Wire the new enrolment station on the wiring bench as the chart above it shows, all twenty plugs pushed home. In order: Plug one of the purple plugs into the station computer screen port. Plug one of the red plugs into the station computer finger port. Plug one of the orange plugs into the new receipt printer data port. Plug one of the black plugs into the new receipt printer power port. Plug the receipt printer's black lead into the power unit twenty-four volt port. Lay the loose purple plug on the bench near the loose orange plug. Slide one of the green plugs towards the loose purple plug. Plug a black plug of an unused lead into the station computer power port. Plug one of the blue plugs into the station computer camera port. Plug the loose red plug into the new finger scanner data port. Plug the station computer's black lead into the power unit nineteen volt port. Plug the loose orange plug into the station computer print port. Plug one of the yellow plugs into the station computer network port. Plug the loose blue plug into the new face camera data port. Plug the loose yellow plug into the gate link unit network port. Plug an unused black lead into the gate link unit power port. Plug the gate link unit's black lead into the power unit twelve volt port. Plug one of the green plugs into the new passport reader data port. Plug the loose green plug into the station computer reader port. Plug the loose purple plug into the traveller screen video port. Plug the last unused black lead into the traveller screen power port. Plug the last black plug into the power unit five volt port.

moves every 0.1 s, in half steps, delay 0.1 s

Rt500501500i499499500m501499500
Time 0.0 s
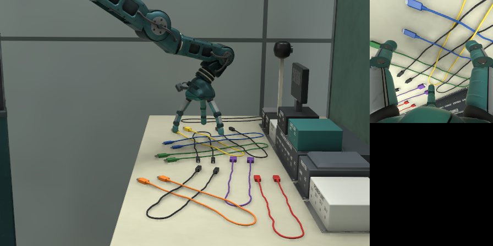C514 R511605669500600500594500534148t500416653i573542653m427542653e475522645

Rt500503500i494497501m506497501
Rt500522506i482490505m518490505
Rt500526507i482490505m518490505
Rt500526505i482490503m518490503
Rt500530501i482490502m518490502
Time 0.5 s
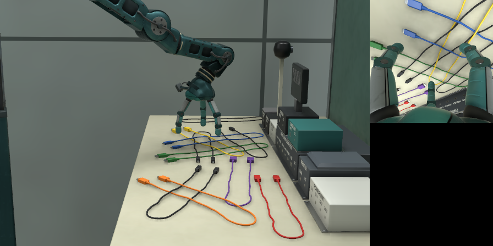C514 R511605669500600500594500534120t500433657i560534656m440534656e475522645

Rt500533496i482490500m518490500
Rt500533493i482490499m518490499
Rt500531489i483490498m517490498
Rt500529485i486492497m514492497
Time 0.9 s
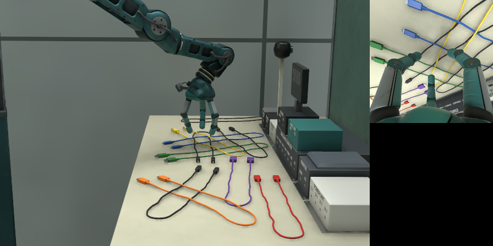C514 R511605669500600500594500534062t500471656i539522657m461522657e475522645

Rt500527483i489494497m511494497
Rt500524480i493496497m507496497
Rt500520482
Rt500516484i498499498m502499498
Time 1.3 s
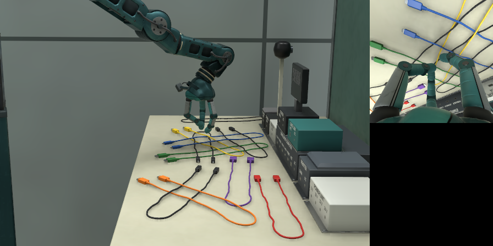C514 R511605669500600500594500534025t500506636i524514654m476514654e475522645

R511502495504500498500t500514483
R526508486510500492500t500512481
R548514472517500485500t500508487
R567518459525500478500t500504492
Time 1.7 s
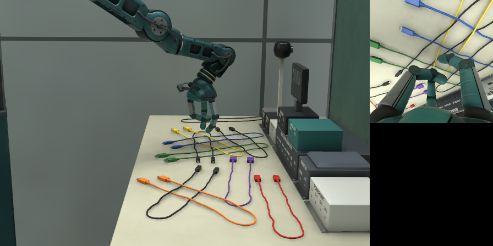C514 R514605668502600503594497534035t500526615i522513652m478513652e475523643

R583516443529500471500
R589512430531498465500
R588506417527496460500
R584498409524496458500
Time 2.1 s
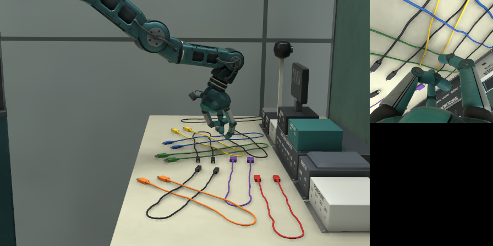C514 R530608658520595522591474531038t500530607i522513652m478513652e474530631

R574490403518494456500
R565484397513494456500
R551482397507494458500
R539480403503496463500
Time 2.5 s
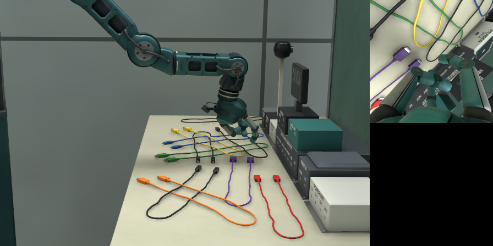C514 R546606639545582536578444529038t500530607i522513652m478513652e469538616

R527480417500496468500
R520480429498498472500
R513484446496498478500
R508488460497498483500
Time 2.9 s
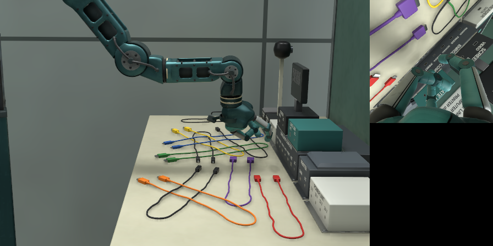C514 R553602621561569539562428531038t500530606i522513652m478513652e463543608

R505492475
hold
hold
hold
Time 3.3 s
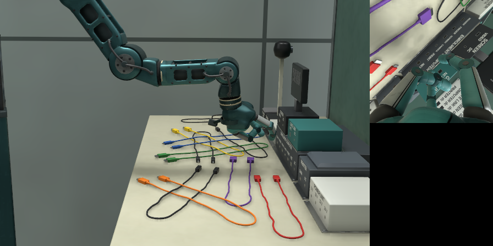C514 R555600615566564539556424532038t500530607i522513652m478513652e461545606

R496500502
R482502509500494500500
R464504517500488500500
R442504528500480500500
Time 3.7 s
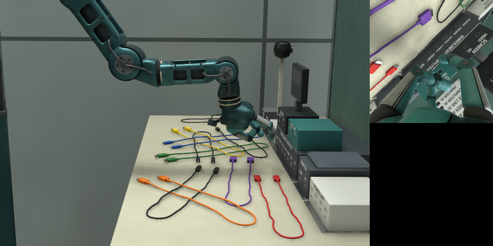C514 R553600616565565539556424533038t500530606i522513652m478513652e460545606

R421504538499472502500
R401508546496466502500
R392508552496462502500
R387510556498460503500
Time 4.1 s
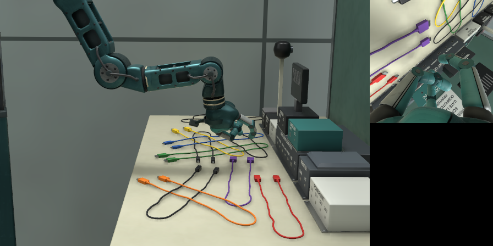C514 R538601623557566550549425543038t500530607i522513652m478513652e448552608

R387508556499458502500
R387508556499460502500
R387508556499460502500
R388508557498460503500
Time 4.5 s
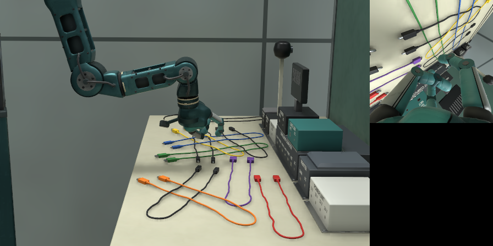C514 R514603635540568562536426557038t500530606i522513652m478513652e432557610

R390508555498460503500
R392508555499460502500
R399508552499462502500
R410508547497468501500
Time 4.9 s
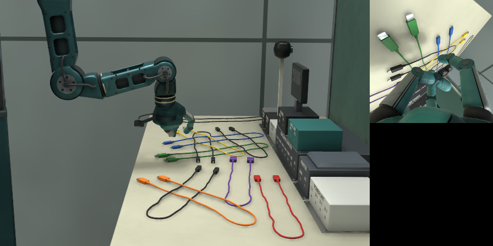C514 R491604647521569569520428566038t500530607i522513652m478513652e417559611

R424506540497472501500
R441504530500478500500
R457502524500484500500
R475502512500490500500
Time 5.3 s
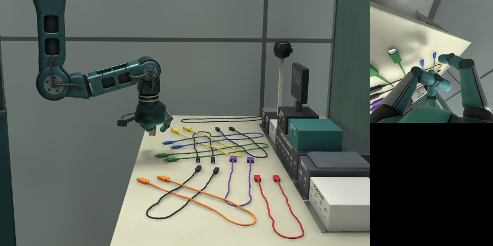C514 R474605655507571570506429570038t500530607i522513652m478513652e408559609

R492500504
R500500500
hold
hold
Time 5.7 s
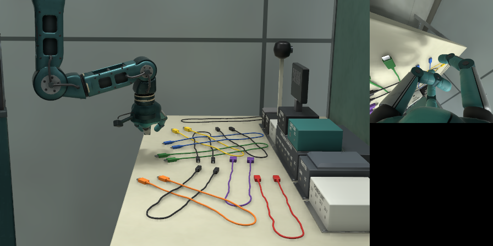C514 R471606657503571571503429571038t500530606i522513652m478513652e407559608

B501500495
B503500487
B506500476
B508500467
B510500457
